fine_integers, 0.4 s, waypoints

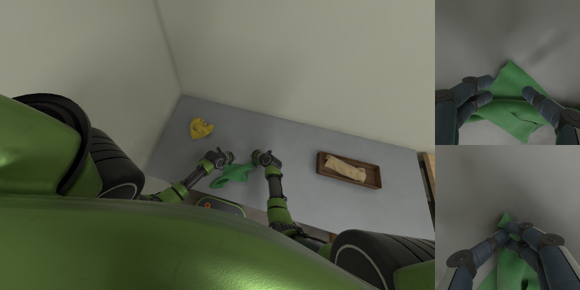R 467 -111 830, 9 0 -100, -66 -75 -6, 0, tips 0 -6 146, 12 6 148, -12 1 146. L 389 56 857, 5 -5 -100, 75 -66 7, 37, tips 0 28 146, 12 -27 147, -12 -27 146. Base. Head 18 66. Camera 89 18 1804, 39 13 -91, 30 -95 0
46734,-11118,82980,-29089,11038,-1309,0,0,-650,14564,1152,601,14753,-1151,137,14574,38851,5558,85661,28025,12712,448,3730,0,2781,14593,1151,-2664,14668,-1152,-2655,14643,0,0,0,3098,11454

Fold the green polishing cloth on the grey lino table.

46755,-11111,82969,-29086,11038,-1308,0,0,183,14173,1151,-288,14427,-1151,-240,14397,39230,4658,84278,27657,13847,450,3796,0,2788,14588,1151,-2668,14675,-1151,-2635,14717,1,3,0,3098,11454
